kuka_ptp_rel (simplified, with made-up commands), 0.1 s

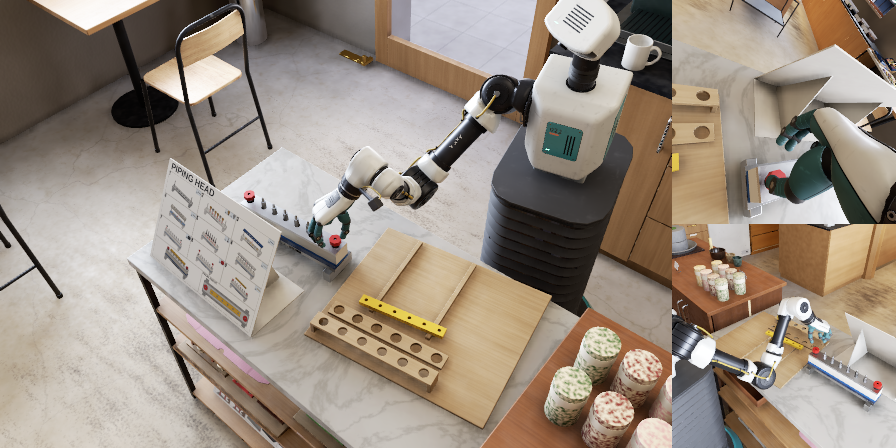R joints 41 26 106 3 -110 33, 526 -424 958, 0 -1 -100, 75 -66 0, 40, tips 15 19 125, 24 74 125, 7 74 126, -10 40 66, -21 39 60. Torso joints 264. Base. Camera 1431 194 2160, -57 -38 -73, -50 86 -6

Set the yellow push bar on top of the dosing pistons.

PTP_REL {A1 -0.47, A2 -3.41, A3 0.58, A4 -1.30, A5 1.13, A6 -3.57}
GRIP(40.1)
